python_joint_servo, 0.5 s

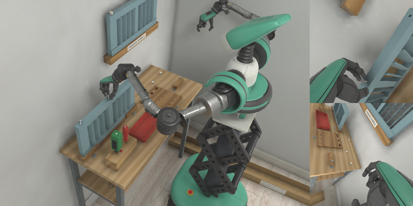R joints 86 97 -71 93 -61 77 131, 401 -479 317, 0 0 -100, 70 71 0, 41, tips 16 9 116, 15 85 118, 6 43 74, -9 40 66, -21 39 59. L joints 75 64 -61 95 62 -74 9, 563 362 268, -1 28 -96, -97 24 8, 23, tips 15 -29 125, 24 -67 124, 6 -68 125, -9 -41 64, -21 -40 58. Torso joints 328. Base. Camera -174 1272 1291, 34 -65 -68, -86 -50 6
right.servo_j([1.498, 1.684, -1.233, 1.619, -1.066, 1.351, 2.283])
right.gripper.move(0.041)
right.move_thumb(0.016, 0.009, 0.116)
right.move_index(0.015, 0.085, 0.118)
right.move_middle(0.006, 0.043, 0.074)
right.move_ring(-0.009, 0.040, 0.066)
right.move_little(-0.021, 0.039, 0.059)
left.servo_j([1.303, 1.119, -1.065, 1.661, 1.090, -1.297, 0.159])
left.gripper.move(0.023)
left.move_thumb(0.015, -0.029, 0.125)
left.move_index(0.024, -0.067, 0.124)
left.move_middle(0.006, -0.068, 0.125)
left.move_ring(-0.009, -0.041, 0.064)
left.move_little(-0.021, -0.040, 0.058)
torso.move(0.328)
base.move(0.000, 0.000, 0.000)

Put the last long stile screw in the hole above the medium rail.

right.servo_j([1.497, 1.684, -1.236, 1.619, -1.066, 1.348, 2.281])
right.gripper.move(0.040)
right.move_thumb(0.015, 0.009, 0.116)
right.move_ring(-0.009, 0.041, 0.066)
left.servo_j([1.355, 1.083, -1.070, 1.792, 1.122, -1.370, 0.252])
left.gripper.move(0.022)
left.move_index(0.024, -0.065, 0.126)
left.move_middle(0.006, -0.066, 0.125)
left.move_ring(-0.009, -0.041, 0.066)
left.move_little(-0.021, -0.039, 0.059)
torso.move(0.329)
